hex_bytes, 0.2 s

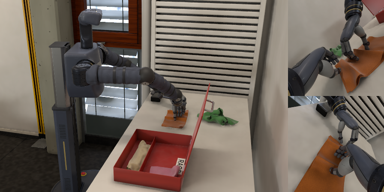R 208 930 1943, 1 100 3, 28 -3 96, 45, tips 15 17 125, 21 76 126, 4 77 126, -13 77 122, -28 79 109. L 245 910 2041, 46 81 -37, -67 59 46, 18, tips 15 -30 125, 21 -63 125, 4 -63 125, -12 -64 121, -28 -66 109. Base. Camera 1747, 0 38 93, 100 0 0

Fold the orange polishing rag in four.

80080080080080080091080680F7F48008008008008008008008008008008008007DC8047F8800800800CFE800800800800800800800800800800800800800800800800800800
